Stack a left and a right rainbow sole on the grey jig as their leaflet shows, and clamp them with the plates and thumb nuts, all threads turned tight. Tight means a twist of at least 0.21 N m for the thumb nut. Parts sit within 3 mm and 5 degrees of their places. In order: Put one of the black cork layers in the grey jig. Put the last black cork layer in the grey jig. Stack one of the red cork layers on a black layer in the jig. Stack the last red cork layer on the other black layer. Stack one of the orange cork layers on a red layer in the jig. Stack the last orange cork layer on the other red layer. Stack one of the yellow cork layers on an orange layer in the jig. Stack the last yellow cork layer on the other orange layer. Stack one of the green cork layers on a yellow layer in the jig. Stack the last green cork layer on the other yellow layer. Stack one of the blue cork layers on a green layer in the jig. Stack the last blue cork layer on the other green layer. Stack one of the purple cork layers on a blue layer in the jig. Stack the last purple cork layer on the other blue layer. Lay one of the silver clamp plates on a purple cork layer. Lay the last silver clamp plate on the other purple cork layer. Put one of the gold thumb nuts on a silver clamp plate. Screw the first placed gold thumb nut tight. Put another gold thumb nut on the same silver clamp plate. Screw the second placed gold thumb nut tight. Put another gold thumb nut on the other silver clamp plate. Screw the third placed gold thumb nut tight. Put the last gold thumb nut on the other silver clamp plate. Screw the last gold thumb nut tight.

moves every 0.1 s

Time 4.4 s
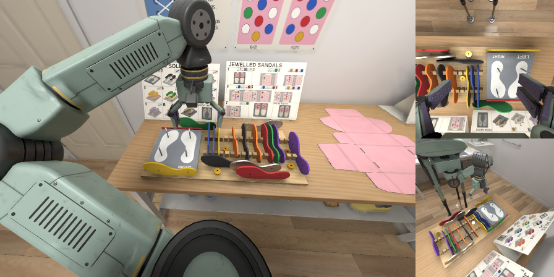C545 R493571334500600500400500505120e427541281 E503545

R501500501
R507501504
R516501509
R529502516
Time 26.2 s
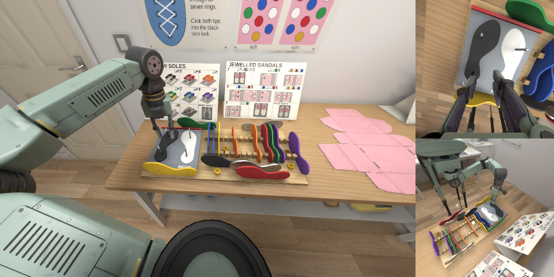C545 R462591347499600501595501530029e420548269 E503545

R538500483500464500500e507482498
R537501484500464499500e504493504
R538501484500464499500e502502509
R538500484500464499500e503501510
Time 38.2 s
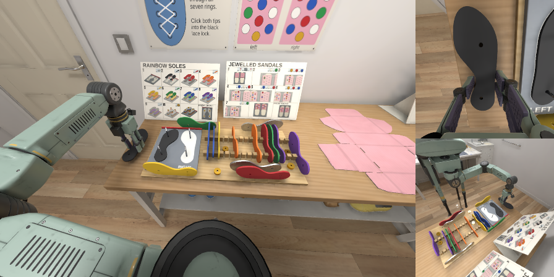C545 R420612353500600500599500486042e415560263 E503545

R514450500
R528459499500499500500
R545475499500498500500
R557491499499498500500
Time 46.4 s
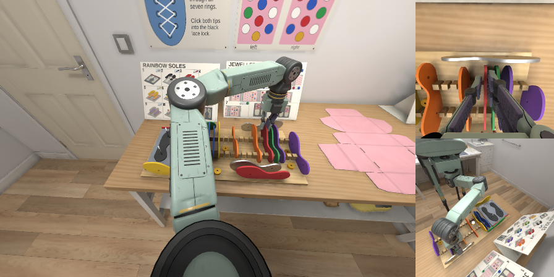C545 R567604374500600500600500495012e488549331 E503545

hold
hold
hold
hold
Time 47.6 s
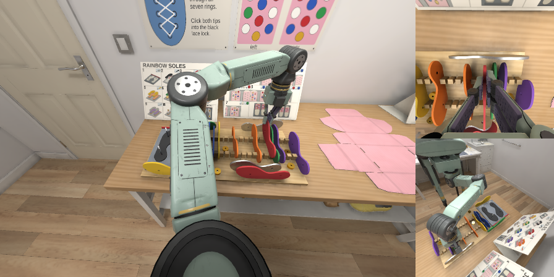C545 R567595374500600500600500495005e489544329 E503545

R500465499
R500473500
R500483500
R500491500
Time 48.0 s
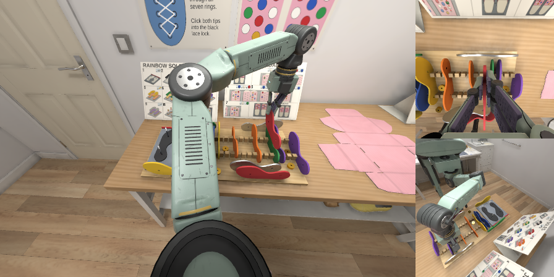C545 R567583374500600500600500495005e491540327 E503545

hold
hold
hold
R500499500
R498498500
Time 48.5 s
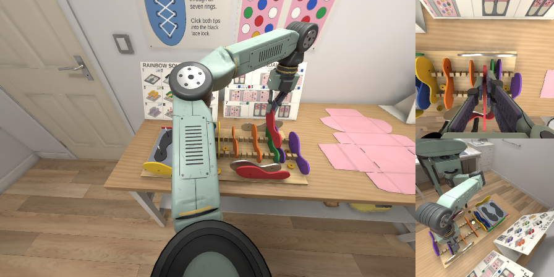C545 R567582374500600500600500495005e492539327 E503545

R489498500
R476499501500500501500
R459499501499500502500
R446499501499500503500
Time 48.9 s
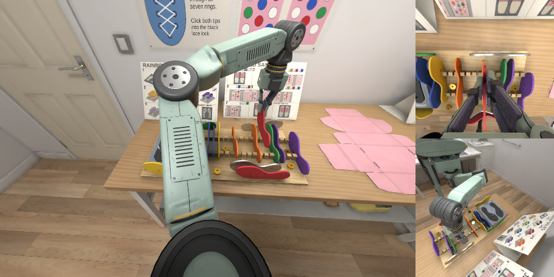C545 R554581374498600500600502495005e484538325 E503545

R436500501500500503500
R433500501500500504500
R433500501499500504500e458502482
R434500501499500504500
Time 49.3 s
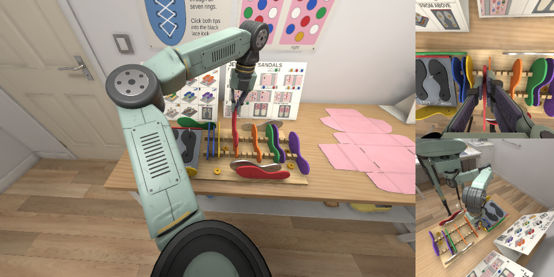C545 R526581374493600501600507495005e464538318 E503545

R434500501500500504500
R433499501500500504500
R433499501500500504500
R434500501499500504500
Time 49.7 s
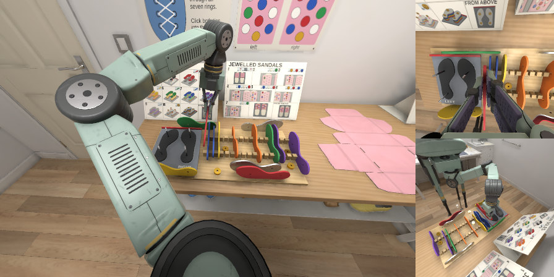C545 R498581375488599501599512494005e449538308 E503545

R433500501500500504500
R433500501500500504500
R433500501500500504500
R433500501500500504500
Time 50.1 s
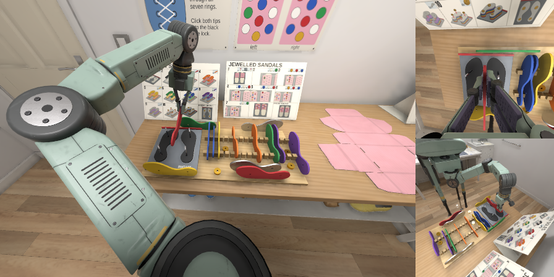C545 R469581375483599501598517494005e439540298 E503545

R432500501500500504500
R433500501500500504500
R434500501500500504500
R433500501500500504500
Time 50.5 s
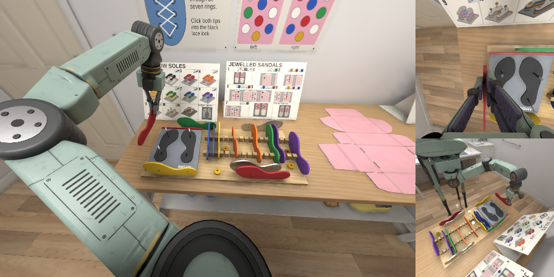C545 R441581376479598500598521494005e432541290 E503545

R433501501501500504500
R437505502501500504500
R453521502
R469539501500500502500
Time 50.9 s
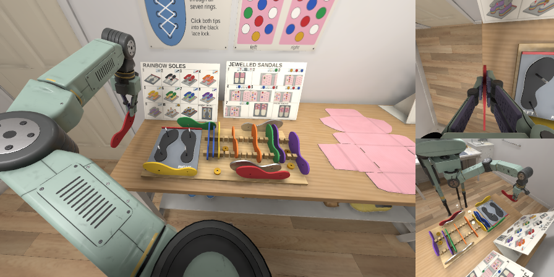C545 R417587376475597501597525494005e429545287 E503545

R486550501
R497550501
R501539500
R501528499501500500530
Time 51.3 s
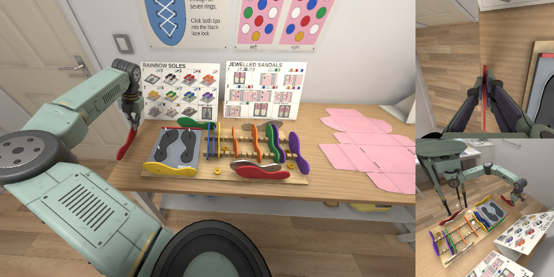C545 R415606376474597501596526494005e424553286 E503545

R500513500
R500504500
hold
hold
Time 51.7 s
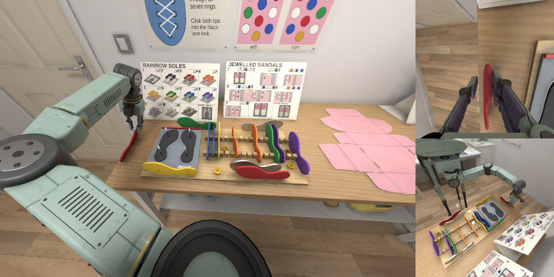C545 R415608376474597502596526494032e423555285 E503545

hold
R501501500500500499528
R505506500499500496500
R509512500499500492500
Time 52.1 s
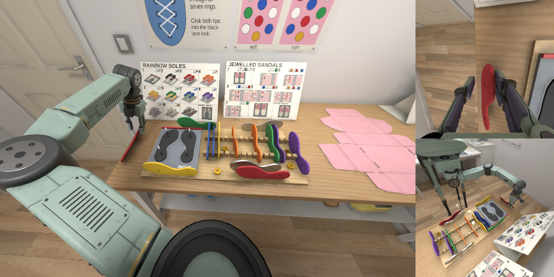C545 R416610376478598501597522494043e423556285 E503545

R512518499499500488500
R513519498500499486500
R511517492500498487500
R505513485500498490500
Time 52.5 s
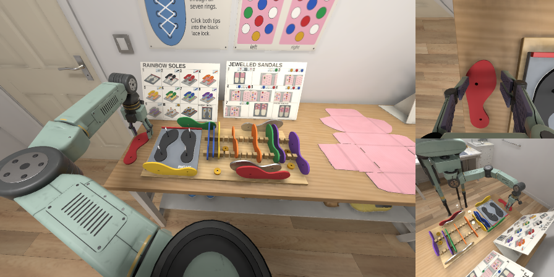C545 R421617373496600500600504496064e421562284 E503545

R497506474500497494500e488509477
R491500467500495497500e487505469
R487497463500494499500
R487497465499494500500
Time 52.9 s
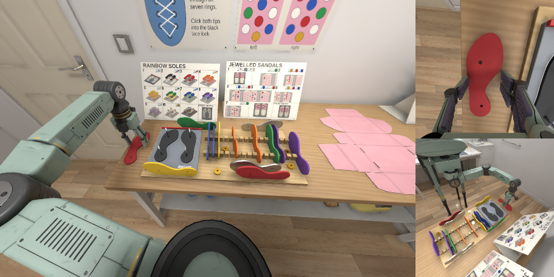C545 R417618360500600501600500503064e416565271 E503545

R490498472499496500500
R493498481499497500500
R496499490
hold
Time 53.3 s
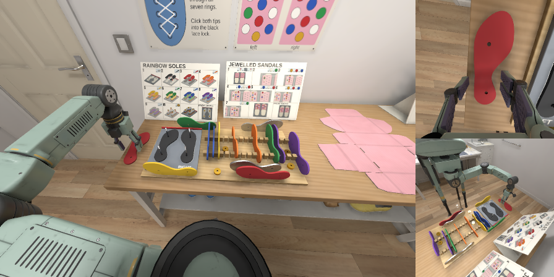C545 R415617353500600500600500507064e414564263 E503545

R500500500500500500500
hold
hold
R500505501500502500500
R500509501500504500500
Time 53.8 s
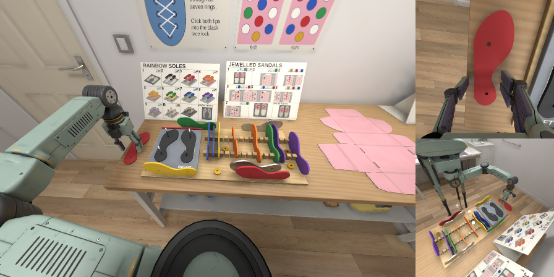C545 R415618353500600500600500505064e414564263 E503545

R500510501
R500508501500501500500
R501505500
hold
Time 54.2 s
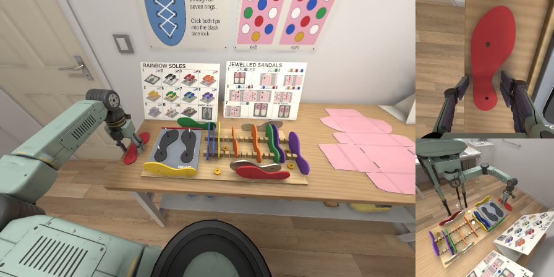C545 R415621353500600500600500503064e414566263 E503545

hold
R499500500500500500460
R500500500500500500460
R500500500500500500460
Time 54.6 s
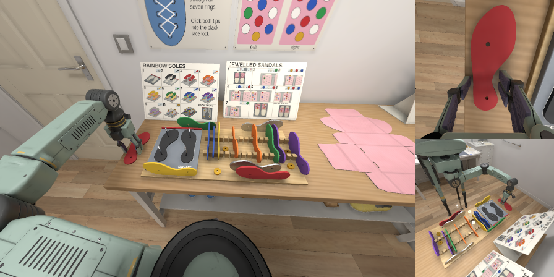C545 R415621353500600500600500503053e414566263 E503545

R500500500500500500460
R499500500500500500460
R500501500500500500490
R500501500500500500490
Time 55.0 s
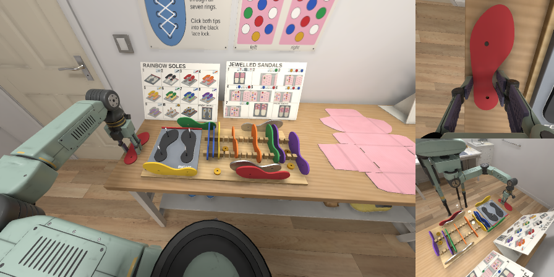C545 R415621353500600500600500503046e414566263 E503545

R500501500500500500490
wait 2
R500490500
R500478500
R500461500
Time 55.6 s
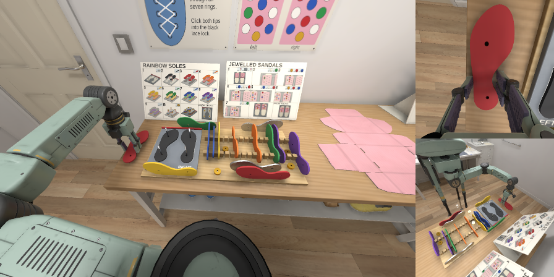C545 R415617353500600500600500503046e414564263 E503545

R503450500
R515450500500501500500
R531459500500502500500
R547478500499504500500
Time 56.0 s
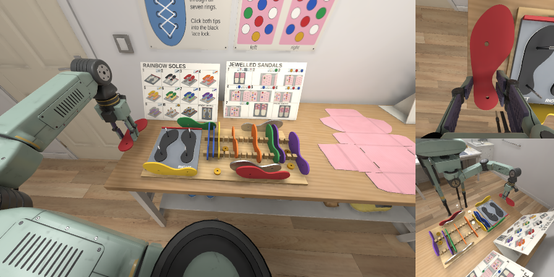C545 R421597353500600501600500502046e417554264 E503545

R558492500499504500500
R559500499500504499500
R555501499500504499500
R537505500
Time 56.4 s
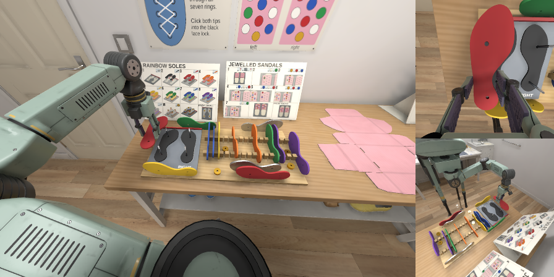C545 R445595353499600500600501495046e419551268 E503545

R521510500500501499500
R508508500
hold
hold
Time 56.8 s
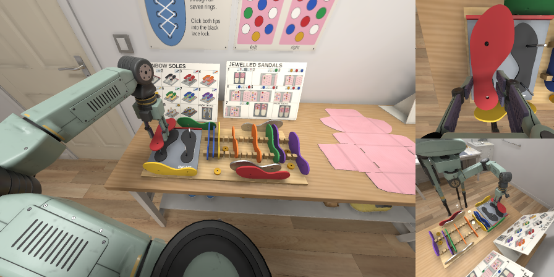C545 R451598353500600500600500495046e419551269 E503545

hold
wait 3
R500501499500502500500
R501501499500503500500
R501501499
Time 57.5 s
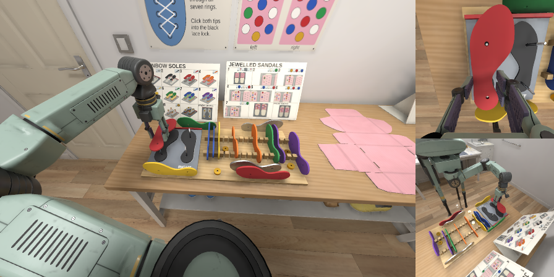C545 R451598352500600500600500492046e419552269 E503545

hold
hold
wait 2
R499504500
R499508500
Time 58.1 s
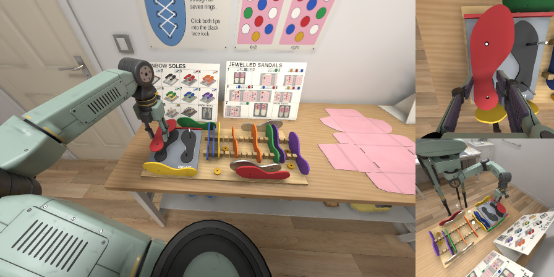C545 R451599352500600500600500492046e418552269 E503545

R500511500
R500512499
R500511499
R500509500
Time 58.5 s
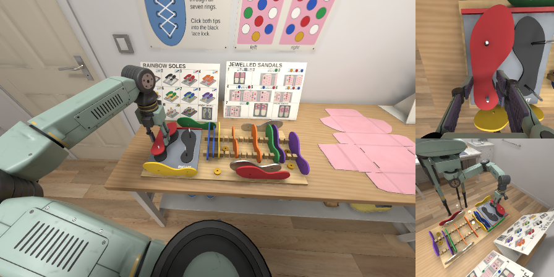C545 R451604352500600500600500492046e418554269 E503545

R500506500
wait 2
R500501501
R500497501
hold
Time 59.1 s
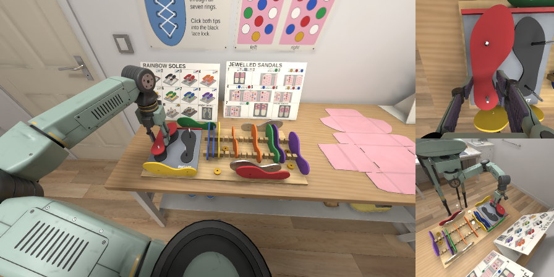C545 R451604352500600500600500492046e418554269 E503545

R500497500
hold
hold
hold
R500504500
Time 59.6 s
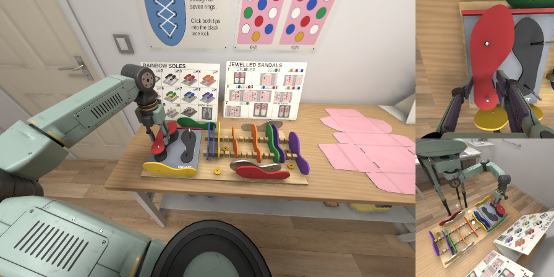C545 R451603352500600500600500492046e418554269 E503545

R500508500
hold
hold
hold
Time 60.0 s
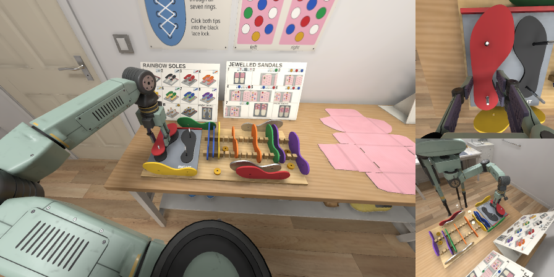C545 R451605352500600500600500492046e418555269 E503545

hold
R500510500
R500519500
R500522500
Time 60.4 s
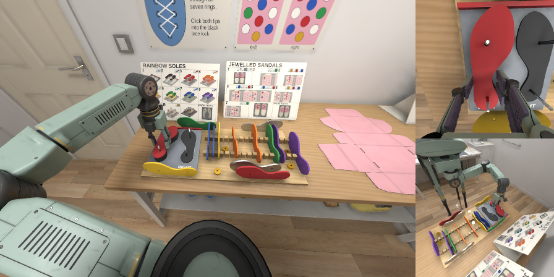C545 R451610352500600500600500492046e417557269 E503545

R500517500
R500511500
hold
hold
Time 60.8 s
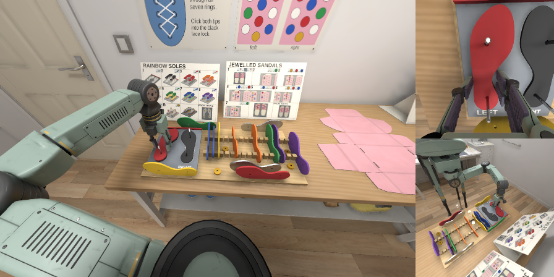C545 R451614352500600500600500492046e416559269 E503545

R500502500501500500510
hold
hold
hold
